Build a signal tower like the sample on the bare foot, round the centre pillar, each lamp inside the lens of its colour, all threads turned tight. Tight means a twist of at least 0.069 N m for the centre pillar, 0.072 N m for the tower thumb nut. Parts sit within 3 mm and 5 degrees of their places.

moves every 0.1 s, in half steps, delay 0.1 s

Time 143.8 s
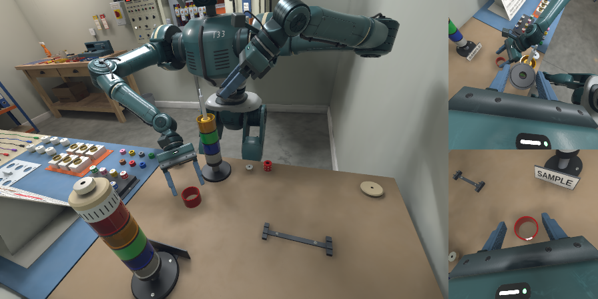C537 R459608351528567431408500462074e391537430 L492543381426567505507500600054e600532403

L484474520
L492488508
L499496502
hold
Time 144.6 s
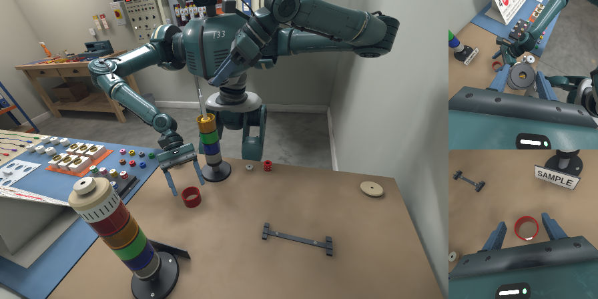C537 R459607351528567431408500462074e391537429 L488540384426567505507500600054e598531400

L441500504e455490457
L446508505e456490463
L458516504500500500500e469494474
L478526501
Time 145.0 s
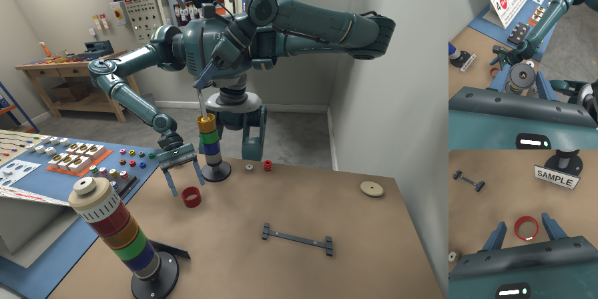C537 R459607351528567431408500462074e391537430 L476541385426567505507500600054e588529391

L492534500
L500540500
L502542500
L502556500
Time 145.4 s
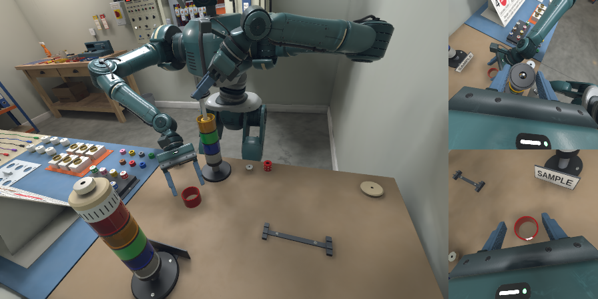C537 R459608351528567432408500462074e391537430 L475549385426567506508500600054e589532391

L502568500
L500564502
L500552500
L500538500
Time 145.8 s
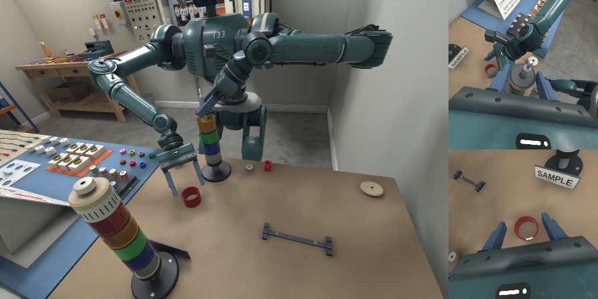C537 R459608351528567432408500462074e391537429 L475561385426567506508500600054e590535392

L500524500500500498520
L500510500
hold
hold
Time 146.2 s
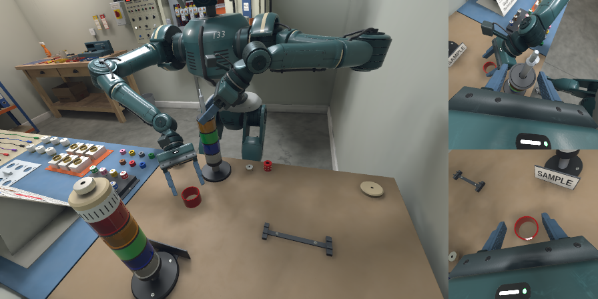C537 R459608351528567431408500462074e391537430 L475566385426567506508500600071e590537393

hold
hold
L502498500
L508494500
L516486500
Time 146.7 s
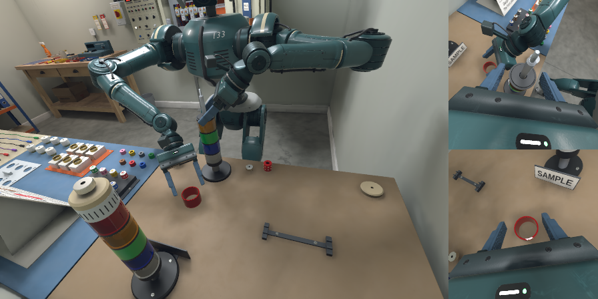C537 R459608351528567432408500462074e391537430 L476565385426567506508500600074e590537393

L532472496
L546464495500502502472
L561484496500508502500
L568518494500516500500
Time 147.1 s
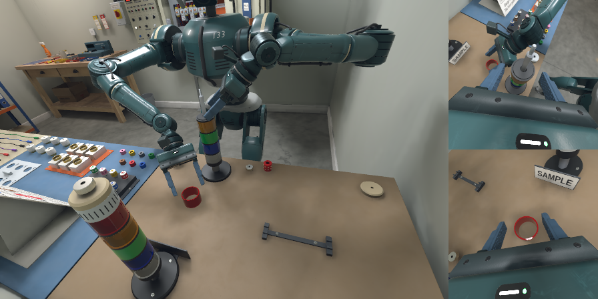C537 R459608351528567431408500462074e391537430 L483560385426567506509500600067e598536400

L567554494500522498500
L561576496500526498500
L556586495500528500500
L556588495500528500500
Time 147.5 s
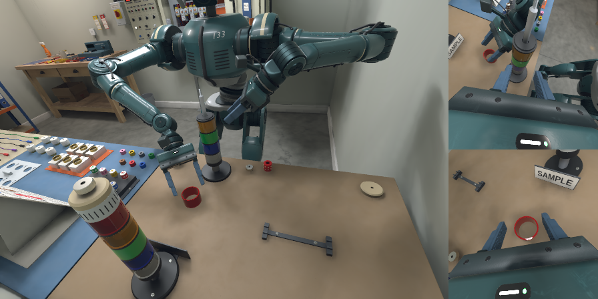C537 R459608351528567432408500462074e391537430 L497572383428567519525500597046e604537409

L556588495500528500500
L556586495500528498500
L557586497500528498500
L557586497498528500500
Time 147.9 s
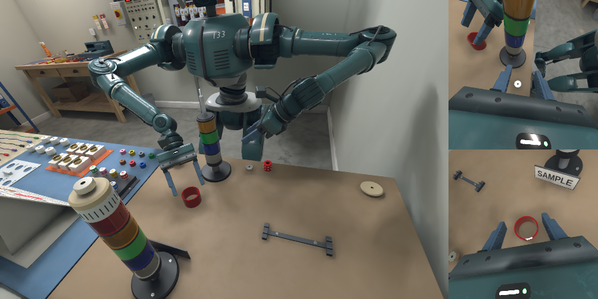C537 R459608351528567431408500462074e391537430 L509590382433567533544499590046e604540409

L550576496498526500500
L542562496500520498500
L530544497500514498500
L518526498500510498500
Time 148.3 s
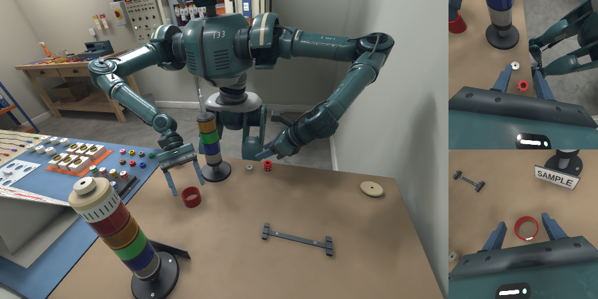C537 R459608351528567432408500462074e391537430 L519605381440566544558500581046e603543407

L508512498
hold
hold
hold
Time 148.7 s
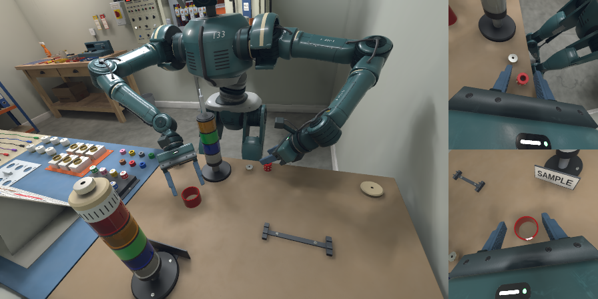C537 R459608351528567431408500462074e391537429 L521608381441567546561499579046e602544407

L500504502
L501512504
L501524506e500500498
L503532505e497500495
L502536501
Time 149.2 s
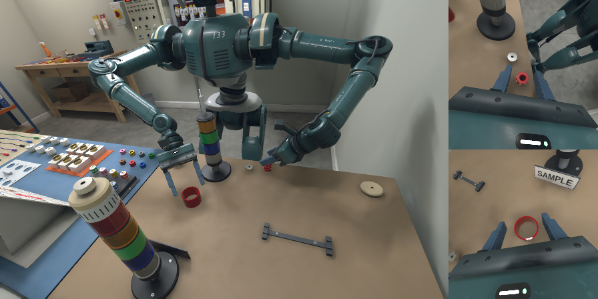C537 R459608351528567431408500462074e391537429 L521610382441567546561499579046e602544406

L500536502500500500490
L500530500
L500518500
L500508500
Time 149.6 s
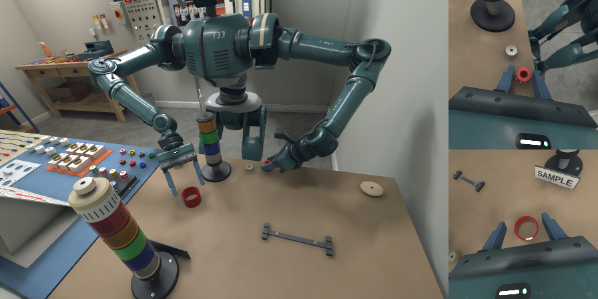C537 R459608351528567431408500462074e391537429 L521618382441567546561500579036e600546405

hold
hold
L500500500500500500488
hold
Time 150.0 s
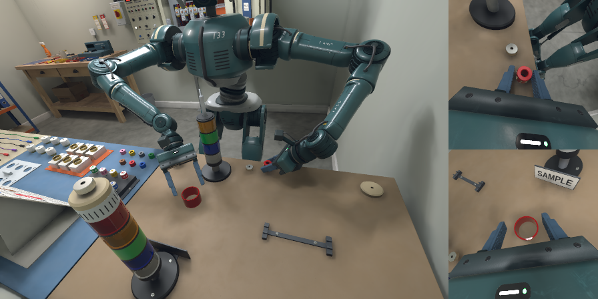C537 R459608351528567431408500462074e391537430 L521619382441567545561500579030e600546405

hold
hold
L500494500
L500486500500500500496
L500466500
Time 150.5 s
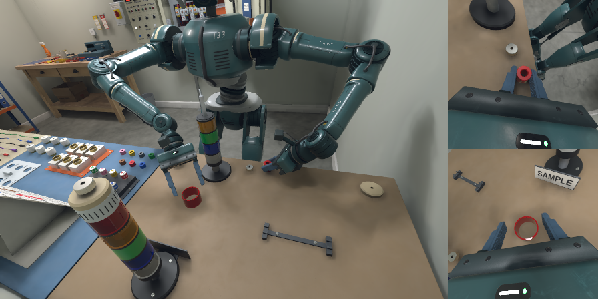C537 R459608351528567432408500462074e391537430 L521618382441567545561500579027e601546405

L498446500
L490428500500496500500
L478416501500488500500
L466408502500482502500
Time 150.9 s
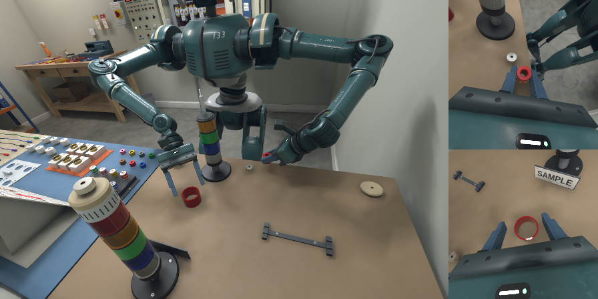C537 R459608351528567431408500462074e391537430 L520605382440567544559500581027e604541408

L457406502500480502500
L453406501500478502500
L451406501500478500500
L453406503500478500500
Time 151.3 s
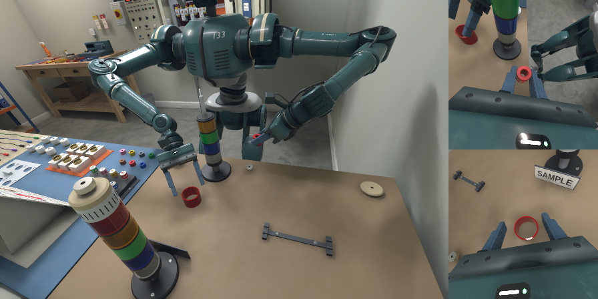C537 R459608351528567431408500462074e391537430 L512588383435567535548500588027e605538411

L453406503500476502500
L453406503500476502500
L453406503502476501500
L451406501502476501500
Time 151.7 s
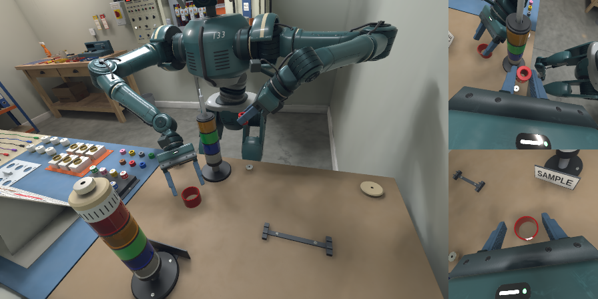C537 R459608351528567431408500462074e391537429 L502568383430567523532500595027e605536410

Re500500498 L453406501500478502500e478482466
L457412502500480502500
L464424503500480500500
L472442503500484500500
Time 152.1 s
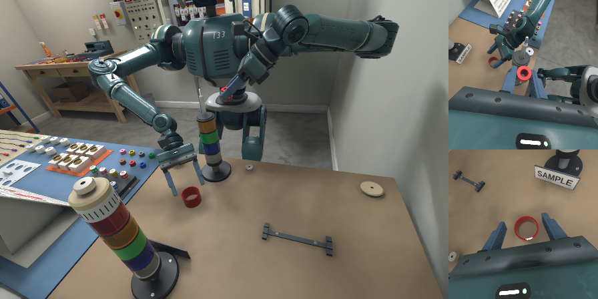C537 R459608351528567431408500462074e391537429 L492546384426567511514500599027e599532401

L482462500500490502500
L490480500
L496492501
hold
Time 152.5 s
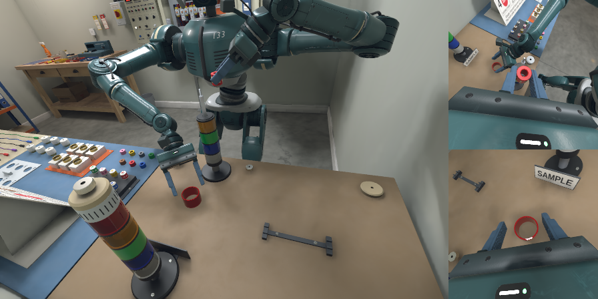C537 R459608351528567432408500462074e391537429 L488539384426567506508500600027e597531399

hold
hold
R500506500 L490500500
R500512500 L478500501
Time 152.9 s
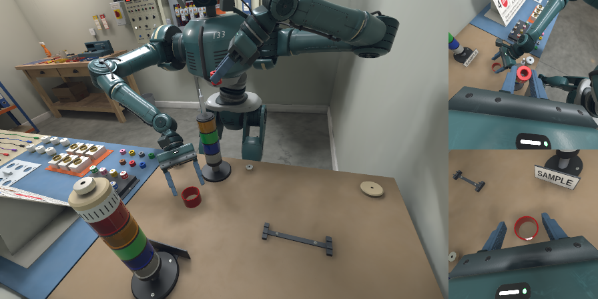C537 R459608351528567431408500462074e391537430 L487539384426566506508500600027e596531398

R498524499 L459500502
R498534499e500526502 L447502502
R498540500e504530501 L451510503e462492470
R500538500500500500490e504528501 L466518502500498500500e475494481
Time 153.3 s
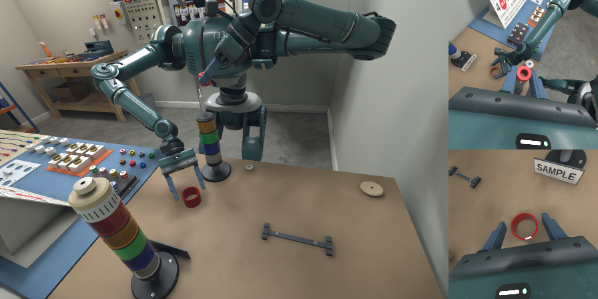C537 R459615351528567432408500462074e392542430 L478540385426567506508500600027e589530391

R500528500e504522501 L484526502e493502496
R500518500500500500480e502518501 L494534501
Re502506500 L500536500500500500500
L500538500
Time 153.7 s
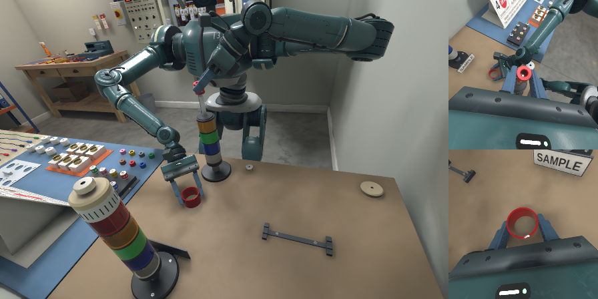C537 R459619351528567432408500462056e392546430 L475545385426567505507500600027e588530391

L502548500
R500502500500500500496 L502556500
L502556500
R500500500 L500544500
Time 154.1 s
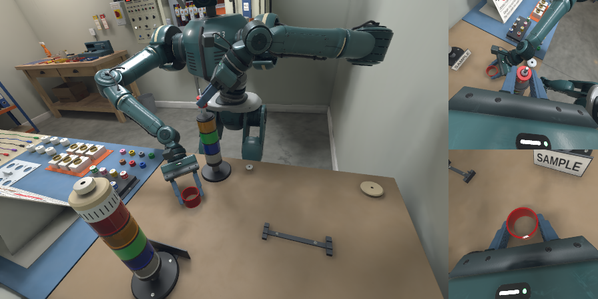C537 R459619351528567431408500462056e392546430 L476557385426567506508500600027e590535392

R500492500 L500532500
R500476502 L500522500500500498519
R500450502e492456500
R498430509500498500500e486440503 L500502500500500500500
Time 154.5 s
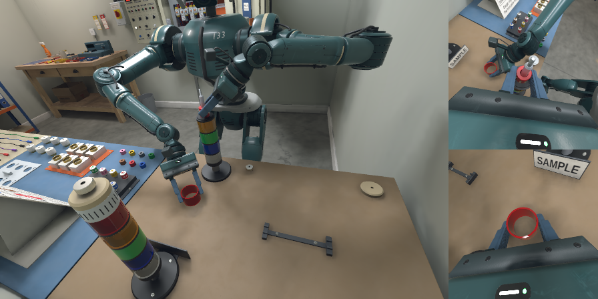C537 R459615351528567432408500462055e392544430 L476562385426567506508500600032e590536393

R496420526500496500500e475432514 Le500498500
R495416547500492500500e463430527
R492414562500490500500e461424536
R490414568500490500500e459424545
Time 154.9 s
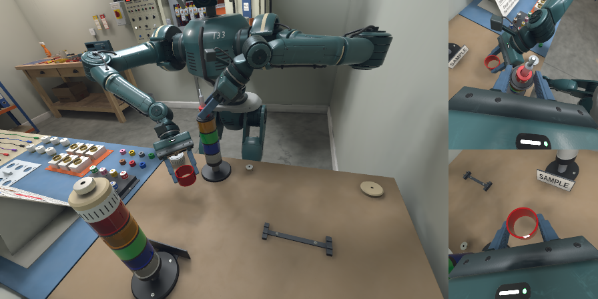C537 R458595360532567433410500457055e385526435 L476562385426567506508500600046e590536393

R490418570500490500500e463426550 L508492500
R492418570500488500500e466426555 L518482500
R493418572500488500500e473424560 L538468497
R492416570500488500500 L554460493501496498528
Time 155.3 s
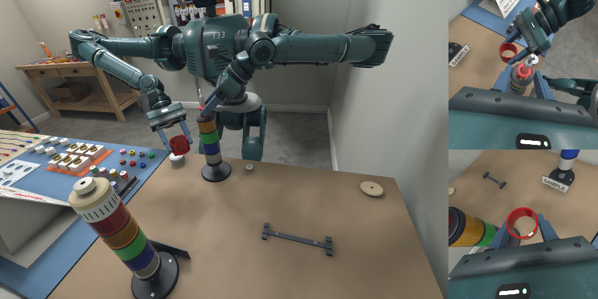C537 R456578375537566435413500451055e377511446 L480558385426567506508500600046e594535396

R497412566500488500500 L572478485508480490500
R506410560502488501500e502416567 L583504478516464482500
R520406551502488501500e518414559 L588530471521450476500
R536404539500488500500e526422549 L589546466521444474500
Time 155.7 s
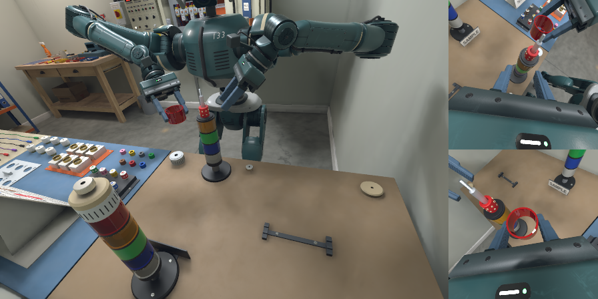C537 R456561387541567438417500444055e375498457 L494557381432573498489492599049e601533404

R547404526500488500500e529440534 L586552465519440475500
R553408514500490500500e528458516 L586552465517438475500
R562422491500492500500e536472487 L587550467515438476500
R567444470500494498500e544480463 L587550469513436476500
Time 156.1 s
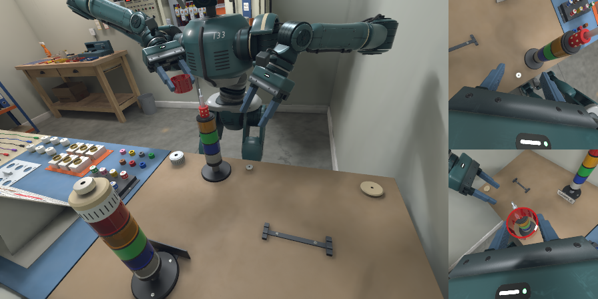C537 R468539391546567442422499438055e383484464 L515569373454587480440486579074e608534415

R561492454e551490447 L589550468509434479500
R545536454e548498443 L589550466506434480500
R524566470e539502456 L591550468504434481500
R507572488500500500500e526504471 L591548468500434482500
